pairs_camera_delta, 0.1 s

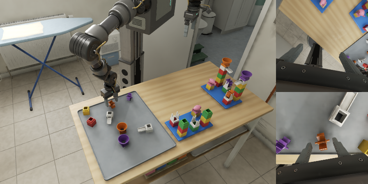R -167 64 1259, -1 73 68, -75 44 -49, 62. L 312 -373 1206, -1 73 68, -53 57 -62, 110. Base. Camera 953, 1 -74 -68

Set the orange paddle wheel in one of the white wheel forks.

R: position x=+0 y=+12 z=+11 | L: position x=+0 y=+0 z=+0 | base forward=+0 left=+0 turn_left=+0.0
